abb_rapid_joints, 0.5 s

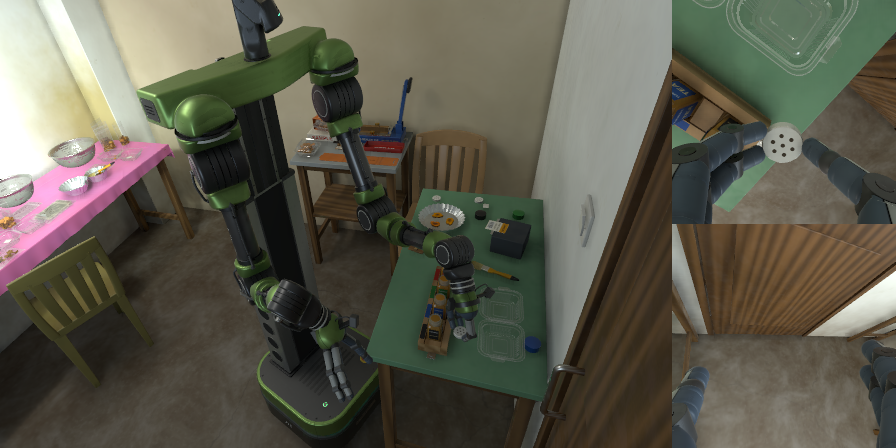R joints 20 0 129 37 -112 51, 525 -300 241, 69 -13 -72, 27 -87 41, 126, tips 0 -75 146, 12 74 147, -12 74 147. L joints -18 21 88 12 -71 162, 619 22 133, 0 0 -100, 81 -59 0, 30, tips 0 24 145, 12 -23 147, -12 -23 147. Torso joints 657. Base. Camera 918 -687 1091, -57 56 -61, 76 64 -11
T_ROB_R: MoveAbsJ [20.0,0.1,129.2,37.0,-112.4,51.3], vmax, fine, tool0;
T_ROB_R: g_MoveTo 126.1;
T_ROB_R: Set_thumb [0.0,-74.8,145.6];
T_ROB_R: Set_index [11.5,73.7,146.7];
T_ROB_R: Set_middle [-11.5,73.7,146.7];
T_ROB_L: MoveAbsJ [-18.0,20.8,88.2,12.5,-70.8,161.8], vmax, fine, tool0;
T_ROB_L: g_MoveTo 29.9;
T_ROB_L: Set_thumb [0.0,24.0,145.1];
T_ROB_L: Set_index [11.5,-22.9,146.6];
T_ROB_L: Set_middle [-11.5,-23.1,146.6];
Set_torso [656.5];
Set_base [0.0,0.0,0.0];

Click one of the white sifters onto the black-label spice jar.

T_ROB_R: MoveAbsJ [19.9,0.2,129.0,36.9,-112.4,51.3], vmax, fine, tool0;
T_ROB_R: Set_index [11.5,73.6,146.8];
T_ROB_R: Set_middle [-11.5,73.6,146.8];
T_ROB_L: MoveAbsJ [-21.2,8.2,107.1,14.0,-77.9,160.7], vmax, fine, tool0;
T_ROB_L: g_MoveTo 27.1;
T_ROB_L: Set_thumb [0.0,22.6,144.7];
T_ROB_L: Set_index [11.5,-21.6,146.2];
T_ROB_L: Set_middle [-11.5,-21.6,146.1];
